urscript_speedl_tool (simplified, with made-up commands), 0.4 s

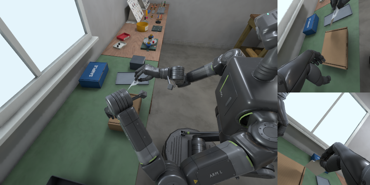R -10 487 540, -70 70 14, -68 -72 13, 0, tips 15 40 123, 21 52 125, 5 51 124, -12 49 121, -27 49 109. L -89 538 307, 8 98 -20, 49 -21 -84, 52, tips 15 -13 124, 21 -80 125, 4 -80 125, -13 -81 122, -27 -83 109. Base. Camera 1489, 0 74 67, 100 0 0

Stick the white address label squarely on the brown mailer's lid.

right: speedl(in_tool([0.212, 0.030, 0.022, 0.01, 0.01, -0.02]), a=5)
right: rq_move(255)
right: set_thumb([0.000, 0.004, -0.002])
right: set_index([0.000, 0.000, 0.000])
right: set_middle([0.002, -0.003, -0.001])
right: set_ring([0.000, -0.002, 0.000])
right: set_little([0.000, 0.000, 0.000])
left: speedl(in_tool([0.000, 0.000, 0.000, 0.00, 0.00, 0.00]), a=5)
left: rq_move(117)
left: set_thumb([0.000, 0.000, 0.000])
left: set_index([0.000, 0.000, 0.000])
left: set_middle([0.000, 0.000, 0.000])
left: set_ring([0.000, 0.000, 0.000])
left: set_little([0.000, 0.000, 0.000])
set_base([0.000, 0.000, 0.000])
